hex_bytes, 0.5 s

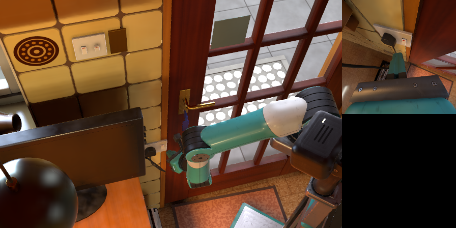R 41 1598 831, -53 63 57, 73 -1 68, 0. Camera 2372, 2 84 54, 100 -3 0

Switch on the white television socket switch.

72E81D9A19AB7E96BCFF1
